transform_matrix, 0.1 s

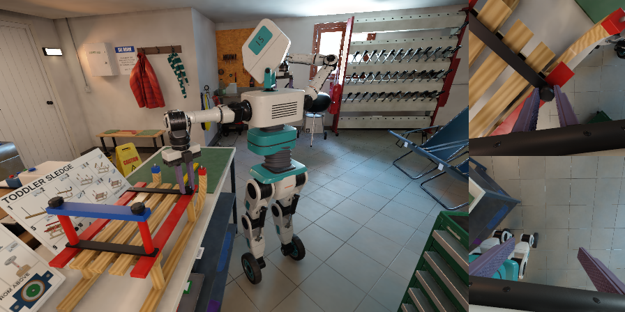R 321 -300 367, 0 0 -100, 0 -100 0, 128. L -243 602 175, 0 0 -100, 26 -97 0, 29. Base. Camera -948 746 602, 82 -41 -40, -46 -89 -4
right matrix: 1.000 0.000 -0.001 0.321 0.000 -1.000 0.001 -0.300 -0.001 -0.001 -1.000 0.367; gripper: 0.128
left matrix: 0.965 0.262 0.002 -0.243 0.262 -0.965 0.004 0.602 0.003 -0.003 -1.000 0.175; gripper: 0.029
base: 0.000 0.000 0.000

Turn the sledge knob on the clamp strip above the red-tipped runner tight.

right matrix: 1.000 0.000 0.000 0.321 0.000 -1.000 0.001 -0.300 0.000 -0.001 -1.000 0.367
left matrix: 0.963 0.268 -0.001 -0.244 0.268 -0.963 0.002 0.601 0.000 -0.002 -1.000 0.175; gripper: 0.021
